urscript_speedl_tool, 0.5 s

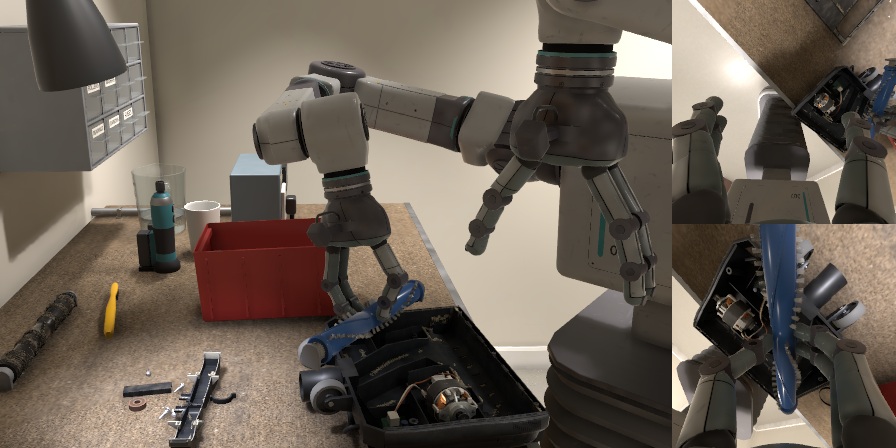R 44 360 746, 18 97 -17, -82 24 52, 20, tips 0 -19 144, 12 17 146, -12 19 147. L 190 204 526, 0 100 0, -74 0 68, 126, tips 0 75 145, 12 -74 147, -12 -74 147. Camera 486, 0 31 95, 100 0 0

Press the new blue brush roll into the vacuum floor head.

speedl(in_tool([-0.071, -0.082, 0.023, 0.01, -0.16, -0.70]), a=5) # right
rq_move(245) # right
set_thumb([0.000, 0.000, 0.000]) # right
set_index([0.000, 0.000, 0.000]) # right
set_middle([0.000, 0.000, 0.000]) # right
speedl(in_tool([0.000, 0.000, 0.000, 0.00, 0.00, 0.00]), a=5) # left
rq_move(0) # left
set_thumb([0.000, 0.000, 0.000]) # left
set_index([0.000, 0.000, 0.000]) # left
set_middle([0.000, 0.000, 0.000]) # left
